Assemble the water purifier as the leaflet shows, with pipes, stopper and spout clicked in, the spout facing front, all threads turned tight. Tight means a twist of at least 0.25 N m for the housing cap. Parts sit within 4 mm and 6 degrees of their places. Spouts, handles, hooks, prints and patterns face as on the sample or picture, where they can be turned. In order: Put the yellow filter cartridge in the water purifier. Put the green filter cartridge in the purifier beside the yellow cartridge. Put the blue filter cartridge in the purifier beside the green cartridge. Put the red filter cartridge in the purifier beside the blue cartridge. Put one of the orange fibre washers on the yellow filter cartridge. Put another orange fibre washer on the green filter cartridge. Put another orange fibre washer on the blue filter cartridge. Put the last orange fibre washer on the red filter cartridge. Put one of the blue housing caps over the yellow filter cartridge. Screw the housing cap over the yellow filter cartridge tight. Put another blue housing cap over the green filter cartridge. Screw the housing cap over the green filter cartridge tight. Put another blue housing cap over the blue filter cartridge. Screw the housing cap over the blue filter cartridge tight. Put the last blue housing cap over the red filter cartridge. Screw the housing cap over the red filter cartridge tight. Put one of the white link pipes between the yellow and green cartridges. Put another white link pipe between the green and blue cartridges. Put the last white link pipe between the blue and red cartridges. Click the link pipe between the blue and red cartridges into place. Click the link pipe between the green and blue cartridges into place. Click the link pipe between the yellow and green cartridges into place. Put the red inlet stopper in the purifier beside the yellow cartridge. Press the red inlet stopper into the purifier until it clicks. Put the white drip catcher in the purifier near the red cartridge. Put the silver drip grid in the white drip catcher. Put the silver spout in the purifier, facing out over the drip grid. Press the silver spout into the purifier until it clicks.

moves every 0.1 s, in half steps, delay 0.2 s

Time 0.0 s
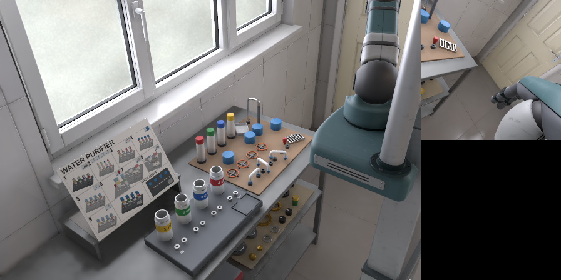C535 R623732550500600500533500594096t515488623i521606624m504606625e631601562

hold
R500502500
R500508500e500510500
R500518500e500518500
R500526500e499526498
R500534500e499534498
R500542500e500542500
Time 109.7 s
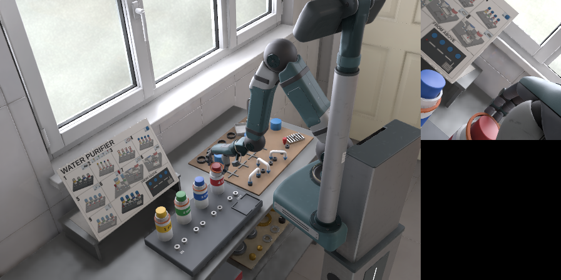C535 R495752565475596512425473560051t515510624i521575625m504575625e549624532

R494502505493500490500
R495504504487500482500
R495504504485500478500
R495508504485500478500
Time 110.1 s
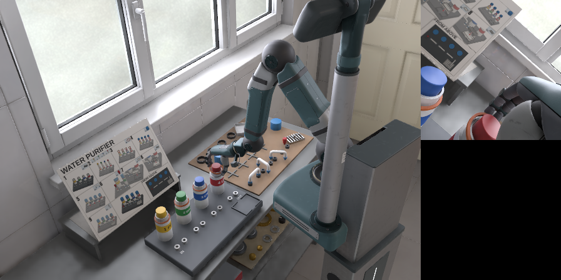C535 R494754565478597509424477560051t515510624i521575625m504575625e548624533

R496516502490500483500
R500524500493500490500
R500518500
hold
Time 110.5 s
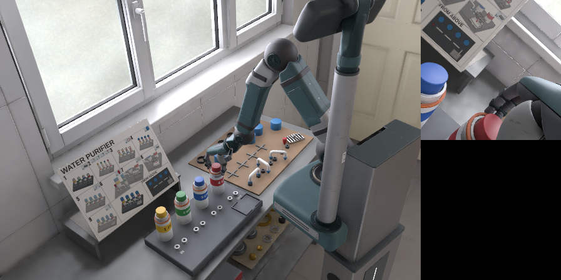C535 R494756565493600499422495562051t515510624i521575625m504575625e549623532

hold
Rt501509500i500495500m500497500
Rt500503500i500498500m500499500
Rt500499500i500501500m500501500
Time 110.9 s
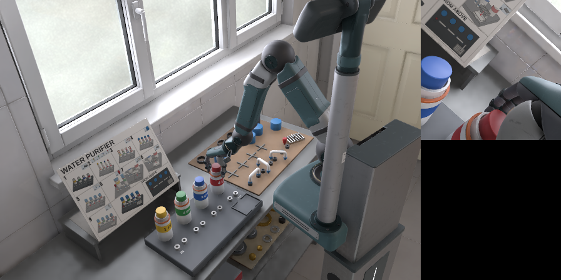C535 R494758565495600498422497562050t515510624i521575625m504575625e548625533

Rt500497500i500503500m500503500
Rt500495500i500505500m500505500
Rt500491500i500513500m500513500
Rt500496500i500511500m500511500
Rt500501500
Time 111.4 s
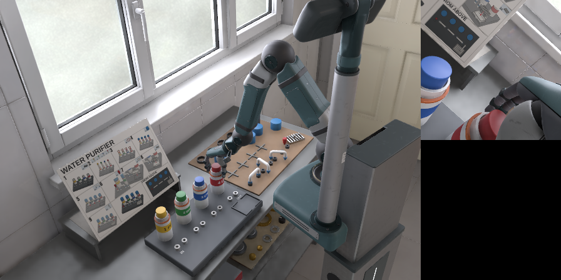C535 R494758565495600498422497562060t515505624i521580625m504580626e548625533

hold
R500492500
R500482500
R503468501
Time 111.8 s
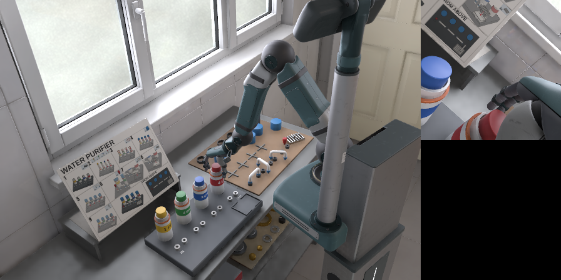C535 R494758565495600498422497562071t516504624i521589625m504589626e548625533

R505460506500502500500
R514462520500506500500
R524470535499510498500
R536486556499516498500
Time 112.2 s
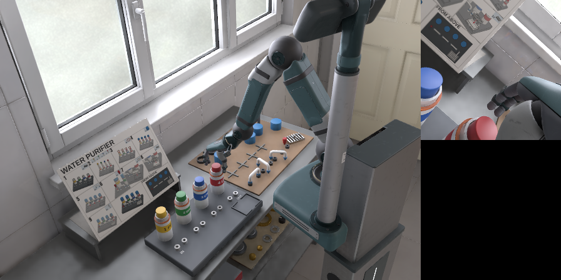C535 R494751566494600498422497563070t516504624i521589625m504589626e552621530

R546502573502520499500
R554514585502522499500
R559518589501524497500
R561518590501524497500
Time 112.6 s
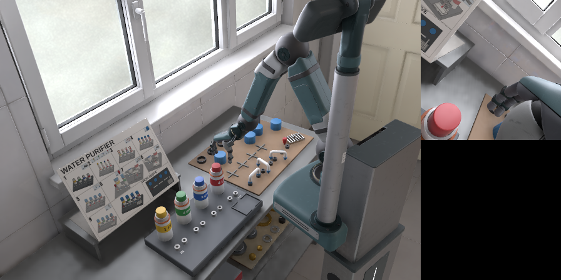C535 R503749579495600499431497572070t516504624i521589625m504589626e558619533

R561518590501522497500
R562520592501522497500
R562520592502522499500
R564520591502522499500
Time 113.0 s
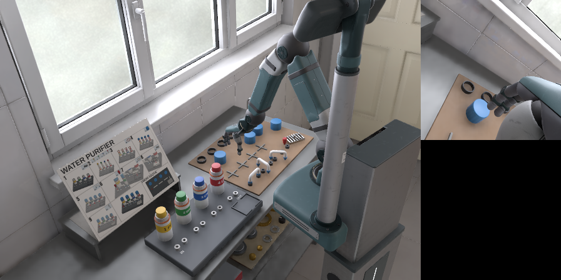C535 R513752596496600499443498582070t516504624i521589625m504589626e560623542

R563518589502520499500
R561518590501518497500
R561518590501518497500
R563518589502518499500
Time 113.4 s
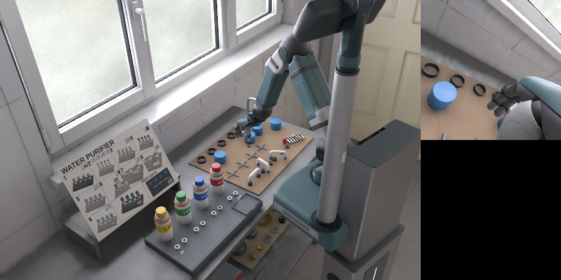C535 R528757618497600500458499591070t516504624i521589625m504589626e564628553

R562518588502516499500
R561520590501516497500
R560520589499514498500
R562518588501514497500
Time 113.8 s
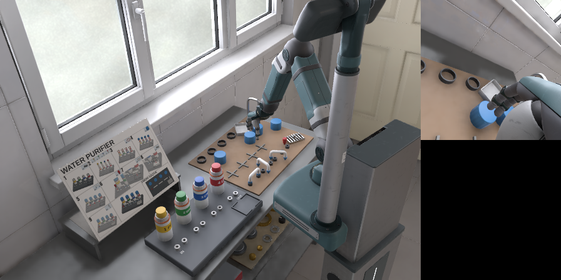C535 R540761638498600500471499596070t516504624i521589625m504589626e569635563

R562518588502512499500
R560518589502512499500
R560518587502512499500
R560518587500512500500
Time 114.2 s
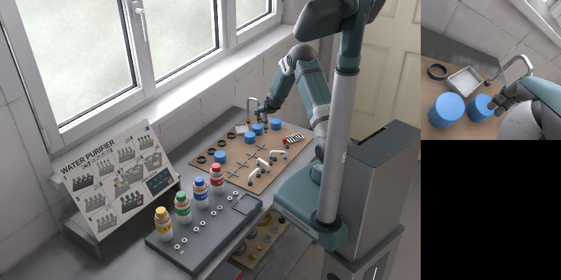C535 R553766657499600500481500598070t516504624i521589625m504589626e574645573

R559518585500510500500
R553516577502508499500
R545514565502506499500
R533510546502504499500
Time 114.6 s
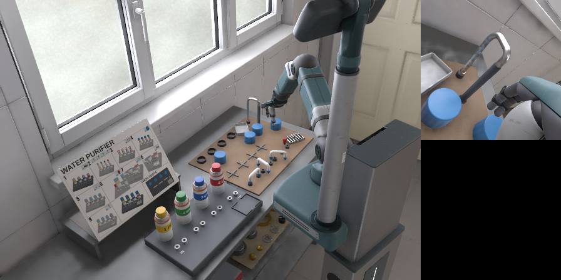C535 R565770676499600499489501599070t516504624i521589625m504589626e580658581

R521506530502502499500
R511502514
hold
hold
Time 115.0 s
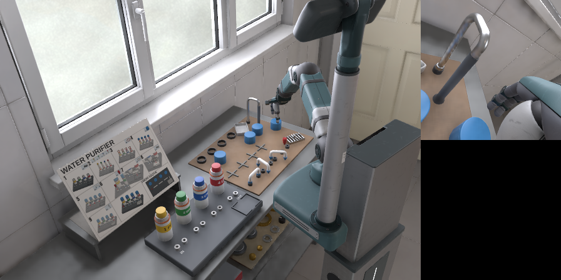C535 R572772686500600500492500600070t516504624i521589625m504589626e583668585

hold
R500510500
R497522499
R497536499
R500540500
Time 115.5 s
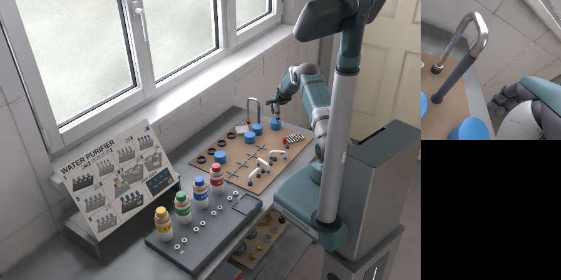C535 R572773686500600500492500600070t516504624i521589625m504589626e584669586

R500532500
R500520500
R500510500
hold
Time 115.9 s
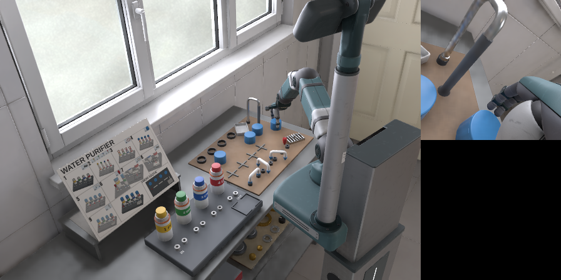C535 R572780686500600500492500600070t516504624i521589625m504589626e583674587

hold
hold
Rt500506500i500495500m500495500
hold
Rt499506500i500495500m500495500
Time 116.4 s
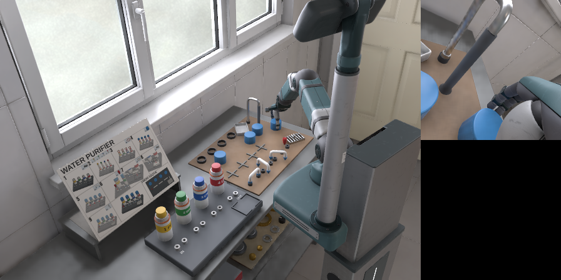C535 R572781686500600500492500600070t516504624i521589625m504589626e583675587

Rt499505500i500495500m500495500
Rt500505500i500495500m500495500
Rt500504500i500495500m500495500
Rt500504500i500495500m500494500
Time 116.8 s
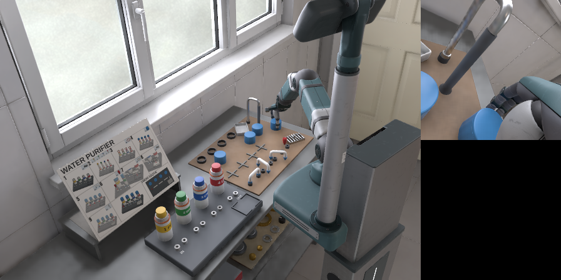C535 R572781686500600500492500600056t515512624i521582625m504582626e583675587

Rt500499500i499500500m500494500
Rt500504500i500498500m500499499
Rt501513499i500493499m500498499
Rt501521497i500488498m500496498
Rt501520497i499488498m500494498
R500498500t501521496i499486498m500492498
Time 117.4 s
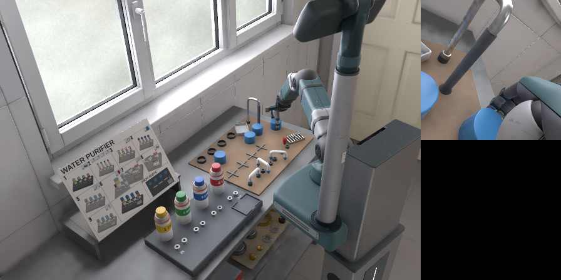C535 R572781686500600500492500600050t515513624i521579625m504578625e583675587

R500494500
R498484496
R494472492
R486462480500498500500
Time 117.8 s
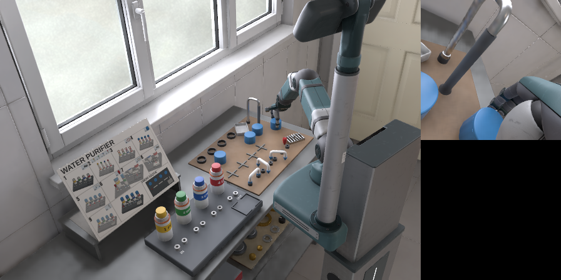C535 R572781686500600500492500600048t515515624i521579625m503578625e583675587

R474456464500496500500
R461458446500492500500
R450462429497490499500
R441466420497488499500
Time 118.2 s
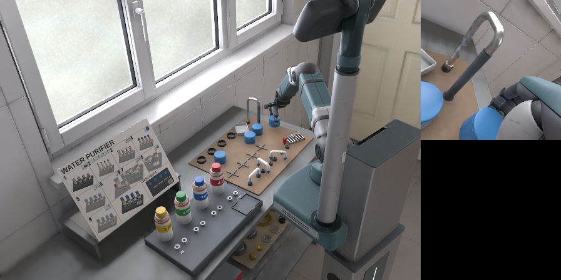C535 R568773681500600501490499600048t515515624i521579625m503578625e582665584

R437470415500488500500
R436472413500488500500
R436474413498486501500
R436474413497484499500
